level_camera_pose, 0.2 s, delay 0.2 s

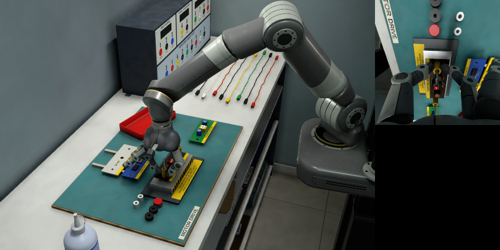R -85 900 1091, 0 100 0, -93 0 37, 15, tips 0 -21 175, 30 123 158, 0 17 178, -30 124 158. Base. Camera 992, -1 55 83, 100 1 0
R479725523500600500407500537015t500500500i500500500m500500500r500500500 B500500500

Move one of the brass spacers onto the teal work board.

R479722523500600500407500537001t500507498i500486511m500490497r500487510
